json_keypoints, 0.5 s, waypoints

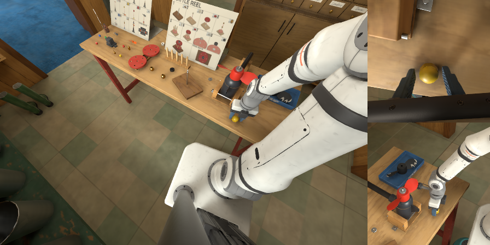R 367 21 18, -1 0 -100, 8 -100 0, 47. Camera -19 172 602, 40 16 -90, 36 -93 0
{"arm": {"points": [368.0, 21.0, 138.4, 364.4, 54.6, 18.4, 370.0, -12.6, 18.4]}}

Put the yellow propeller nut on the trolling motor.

{"arm": {"points": [366.6, 20.7, 138.4, 364.9, 34.4, 18.4, 367.2, 7.0, 18.4]}}
